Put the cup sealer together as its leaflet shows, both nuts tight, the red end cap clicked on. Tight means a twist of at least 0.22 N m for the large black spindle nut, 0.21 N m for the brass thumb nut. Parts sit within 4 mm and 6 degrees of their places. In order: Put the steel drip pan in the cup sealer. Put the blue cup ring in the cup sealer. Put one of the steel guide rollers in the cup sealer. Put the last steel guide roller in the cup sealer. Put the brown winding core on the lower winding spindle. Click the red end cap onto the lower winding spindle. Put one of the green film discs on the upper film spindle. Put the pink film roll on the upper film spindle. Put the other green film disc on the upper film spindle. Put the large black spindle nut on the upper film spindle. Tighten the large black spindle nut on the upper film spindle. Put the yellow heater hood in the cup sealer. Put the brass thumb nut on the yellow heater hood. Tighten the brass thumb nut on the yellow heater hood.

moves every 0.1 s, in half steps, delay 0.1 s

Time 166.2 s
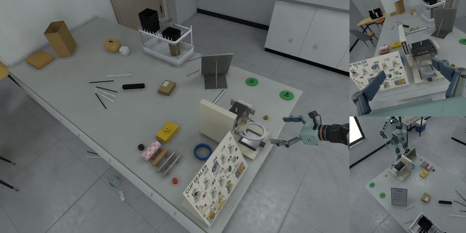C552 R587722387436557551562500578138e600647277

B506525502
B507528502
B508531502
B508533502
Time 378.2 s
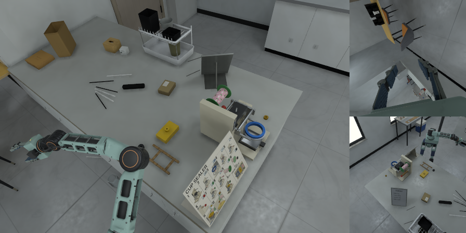C552 R287706367410543506540588474070e434679338

R507590543537492488500e486500503
R513600545543490485500e486502505
R519612547549488481500e482502505
R525620544553482479500e480500505
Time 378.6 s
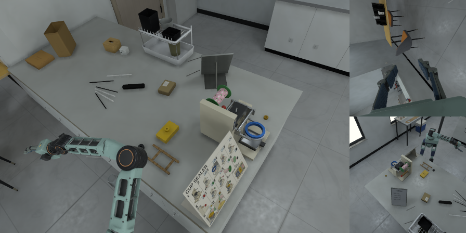C552 R288725376413547513548588500070e431680340

R535628544558478476500e478500505
R543628543562472472500e476498504
R548620541570464470500e472496502
R549606543580456469500e466492502
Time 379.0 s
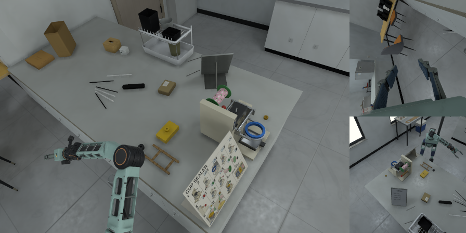C552 R294752385419554522558570542070e427682341

R543586543590446468500e458488499
R532558536594436468500e452484497
R518534525590430470500e450482495
R513520515588426469500e452480493
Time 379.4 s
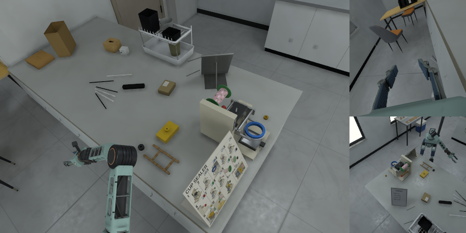C552 R304774395421555527536504593070e420681342

R510516505582426469500
R514514495576422469500
R523518487570420466500
R535522484564418464500
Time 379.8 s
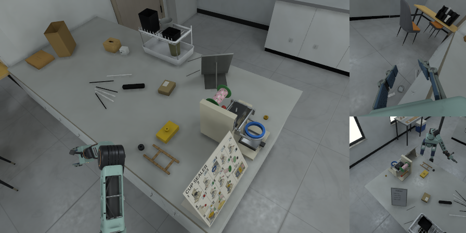C552 R307778397421559517475444579070e410678341

R549526485558418464500
R563526490553420461500
R572524495545424461500e457482481
R582518501539428458500
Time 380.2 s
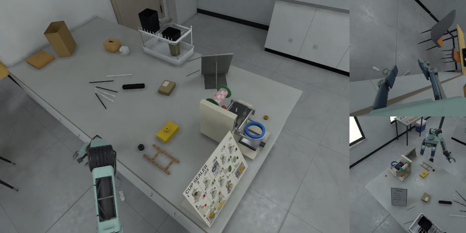C552 R318784393433575501427434516070e403674338

R588512508533432458500
R593506514527438460500
R593498520523446459500
R587490522518452461500
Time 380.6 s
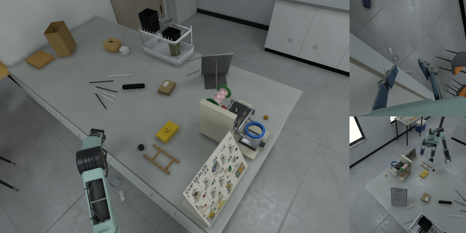C552 R337786395460592495417462459070e396671334

R579484521514458465500
R571484523510466469500
R559482520508472472500
R547482517505478478500
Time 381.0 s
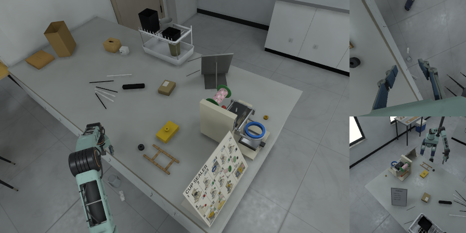C552 R353784399484599497428486432070e392668332

R535486512505484484500
R522492507503492490500
R510496503
R502500502500500498500
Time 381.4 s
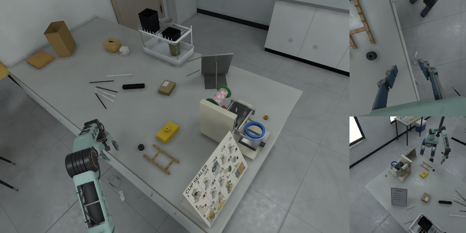C552 R364780402499600500438499421070e391667331

hold
hold
R502500500
R517506511
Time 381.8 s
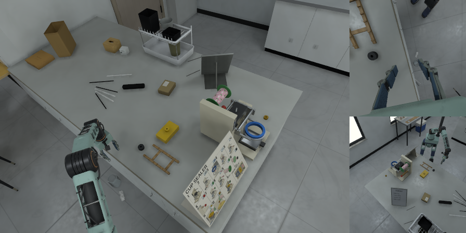C552 R364780403500600500439500421070e390668331

R537516524
R556524538
R565528546
R571528551
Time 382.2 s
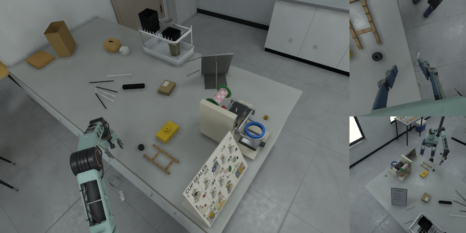C552 R369782406500600500438500421070e394671334

R573530551
R571528547
R563526542
R550520533
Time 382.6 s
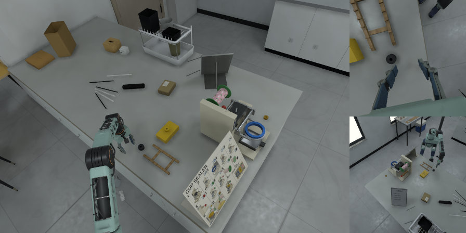C552 R387789418500600499438499421070e401681341

R531514522
R515506511
hold
hold
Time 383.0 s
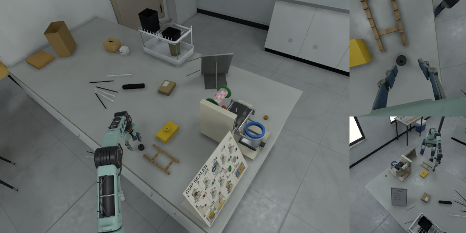C552 R394793424500600500438499421070e405687344

hold
hold
R500500500500498500500
hold
hold
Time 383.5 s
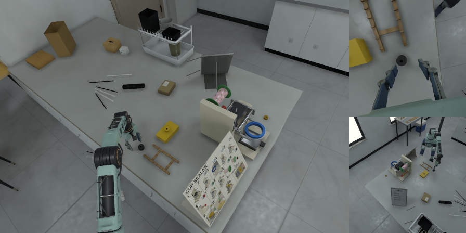C552 R394793424500600500439500421070e405686344

R515518515
R528536528500502498500
R525556524
R511564511
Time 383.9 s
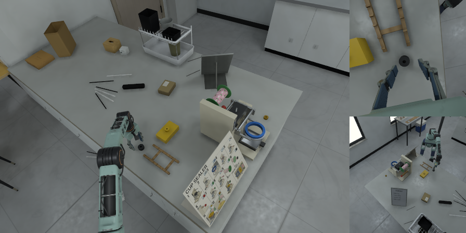C552 R398796427500600500439500421070e406692346

R504556504
R500538502
R500518500
hold
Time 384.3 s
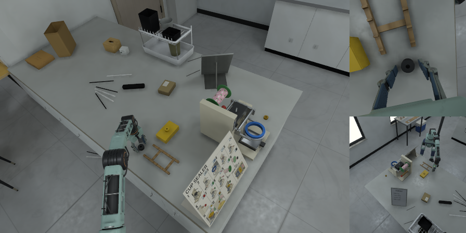C552 R399808428501600500438500421070e407701349

R500500500
R500500500500500500460
R500500500500500500460
R500500500500500500460
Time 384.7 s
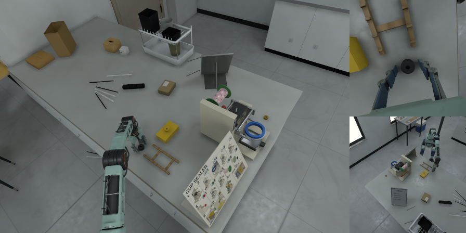C552 R399809428501600500438500421068e407701349

R500500500500500500468
hold
hold
hold
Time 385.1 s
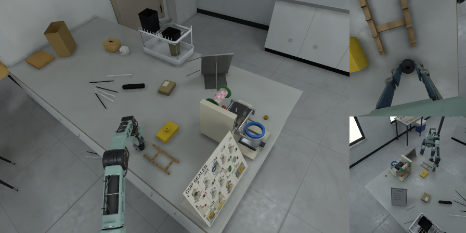C552 R399809428501600500438500421041e407701349

hold
R498474500
R498446498500498502500
R498422496502494506500
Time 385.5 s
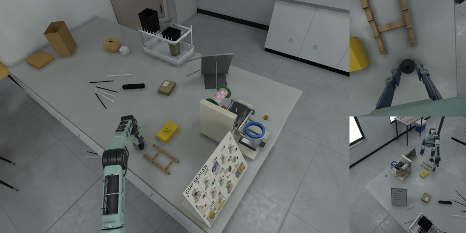C552 R399805428500600500439500421041e407700349

R498412494501490512500
R495406492499484518500
R493406490499480522500e533448478
R493406488500476524500
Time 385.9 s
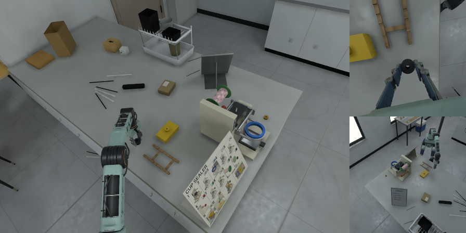C552 R398788427492600501445496417041e411687345

R493406486502476524500
R493404486502476526500
R493404488502476526500
R495402488502476526500
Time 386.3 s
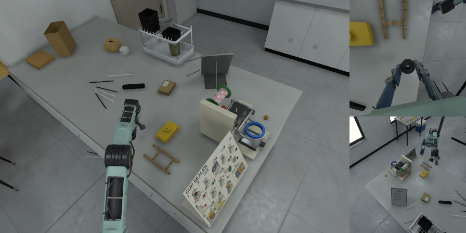C552 R396765423472596500465489407041e420676339

R495404486504476526500
R493402486506476526500
R491402483504476526500
R487402483504478526500
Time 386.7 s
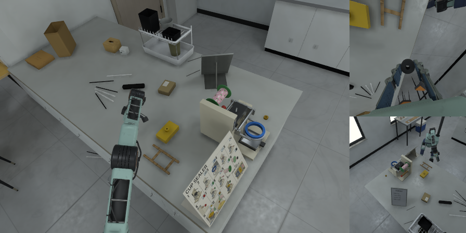C552 R395746421456590498482489402041e428672335

R483404481506478528500
R479406481508478529500
R473414480508478527500
R465426482508480527500
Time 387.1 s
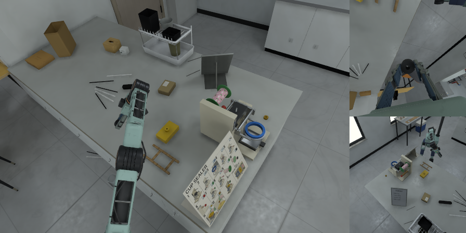C552 R391722416438578493503493400041e432671333

R461436482508482525500
R467454486505484518500
R474472492503490512500
R484488497501496508500
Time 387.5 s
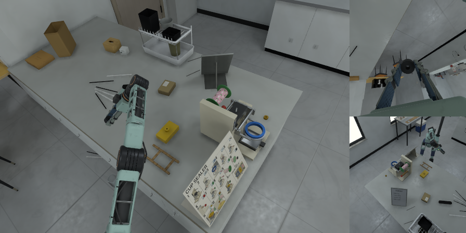C552 R384710413429569489515500401041e433671333

hold
hold
hold
hold
hold
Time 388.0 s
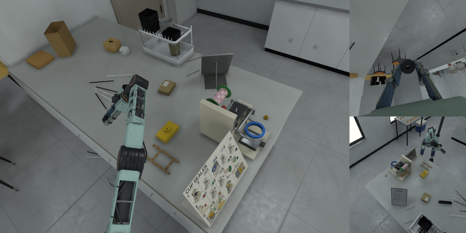C552 R382708413426566488517501401041e434671333

B499499500
B498496500
B496492501
B493489501
B491485501
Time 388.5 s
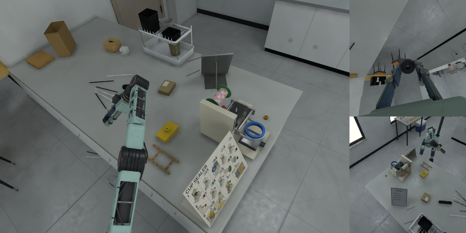C552 R384708411426567488517501402041e435671332

B489481502
B487478502
B485475502
B483472502
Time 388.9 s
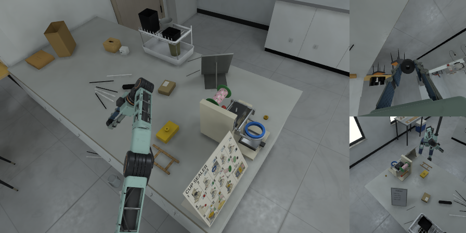C552 R390708405426567488518501402041e442671326

B482470503
B481467503
B480466503
B478464503
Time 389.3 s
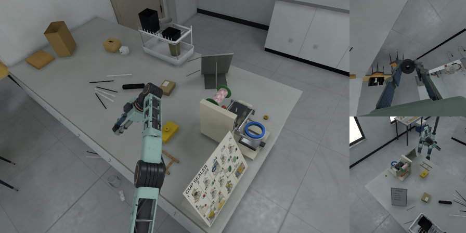C552 R400708395427567487518501402041e453671317

B477462503
B478462503
B478462503
B478462503
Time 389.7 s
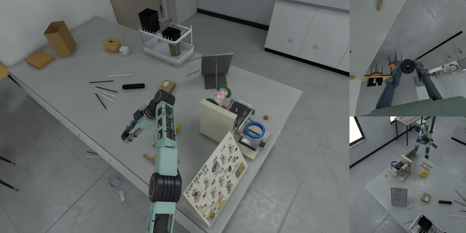C552 R414708383427567486519501402041e467671305

B478463503
B478464503
B479465503
B480466503
